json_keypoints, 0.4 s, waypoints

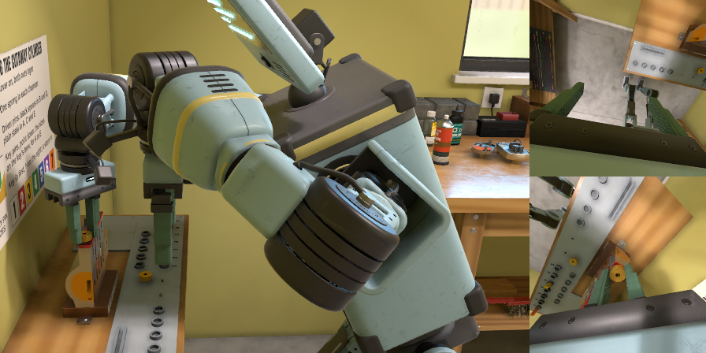R 505 82 163, 1 0 -100, 66 75 0, 24. L 352 307 267, 1 0 -100, 0 -100 0, 110. Base. Camera 310 1020 608, -12 -93 -34, -99 11 4
{"right": {"points": [504.0, 82.3, 282.7, 490.5, 65.2, 162.6, 520.0, 98.6, 162.8]}, "left": {"points": [350.9, 306.4, 387.1, 351.9, 241.6, 267.0, 351.7, 371.6, 267.2]}, "base": [0.0, 0.0, 0.000]}

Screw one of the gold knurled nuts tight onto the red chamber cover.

{"right": {"points": [505.0, 82.4, 281.7, 495.3, 82.9, 161.7, 515.3, 81.0, 161.7]}, "left": {"points": [351.0, 306.4, 386.9, 352.0, 241.5, 266.8, 351.8, 371.5, 267.0]}, "base": [0.0, -0.1, 0.000]}
